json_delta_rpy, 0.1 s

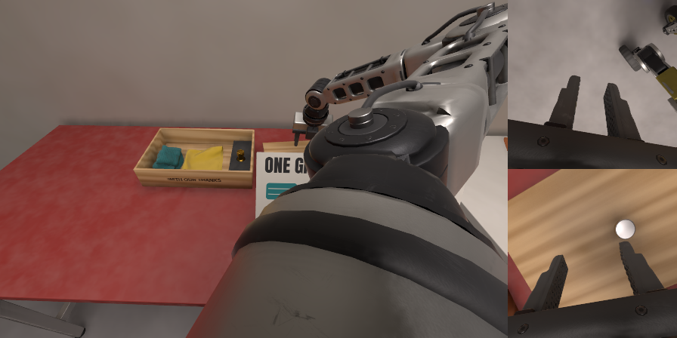R 190 -662 98, 9 -28 -96, -95 -32 0, 58. L 329 230 138, 0 0 -100, -81 -59 0, 28. Base. Head -62 44. Camera 79 -72 527, 34 -63 -69, -88 -47 0

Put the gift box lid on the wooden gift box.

{"right": {"position": {"x": -10.1, "y": -6.6, "z": -6.5}, "rotation": {"roll": 0.5, "pitch": 0.5, "yaw": 0.9}}}
